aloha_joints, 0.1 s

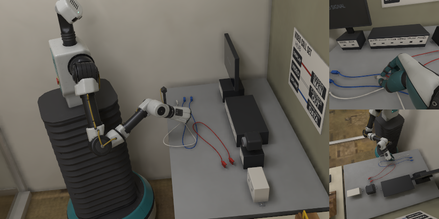R joints -9 29 126 21 -56 67, 459 -267 69, 37 56 -74, 84 -55 0, 0, tips 15 37 124, 16 57 125, 6 45 65, -10 41 57, -22 41 52. Torso joints 319. Base. Camera -129 -1701 1192, 26 78 -57, 92 -38 -10
[-0.155, 0.505, 2.197, 0.371, -0.985, 1.161, 0.00, 0.015, 0.037, 0.124, 0.016, 0.057, 0.125, 0.006, 0.045, 0.065, -0.010, 0.041, 0.057, -0.022, 0.041, 0.052, 0.319, 0.000, 0.000, 0.000]

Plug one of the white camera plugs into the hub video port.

[-0.154, 0.518, 2.194, 0.381, -0.983, 1.184, 0.00, 0.016, 0.043, 0.123, 0.017, 0.052, 0.124, 0.006, 0.045, 0.065, -0.010, 0.041, 0.057, -0.021, 0.040, 0.053, 0.319, 0.000, 0.000, 0.000]
